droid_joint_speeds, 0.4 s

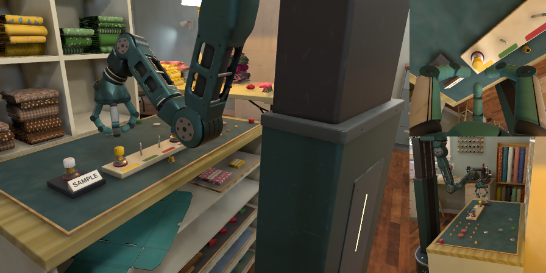R joints -9 10 125 16 -98 162, 439 84 899, 0 -1 -100, -83 -56 1, 29, tips 0 -23 137, 20 11 137, -20 11 136. Torso joints 664. Base. Camera -282 418 1145, 69 -65 -32, -68 -73 -1

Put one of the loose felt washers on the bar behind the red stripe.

[0.01, 0.01, 0.01, 0.04, -0.02, -0.01, 0.80, 0.000, 0.000, 0.000, 0.000, 0.000, 0.000, 0.000, 0.000, 0.000, 0.000, 0.000, 0.000, 0.000]
